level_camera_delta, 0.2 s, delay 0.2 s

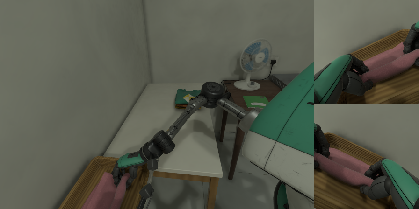R -168 512 354, -31 92 -24, -95 -27 17, 12, tips 15 33 125, 21 61 125, 4 61 125, -12 61 121, -28 60 109. L -192 508 215, -21 92 34, 94 28 -17, 13, tips 15 -33 125, 21 -61 125, 4 -61 126, -12 -59 121, -28 -62 109. Base. Camera 553, -4 48 88, 100 9 0

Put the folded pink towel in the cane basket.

R504490499499500493515t500491498i500509500m500511499r500509501l500511500 L504491499499500493515t500509499i500491500m500491500r500489500l500490500 B500500500
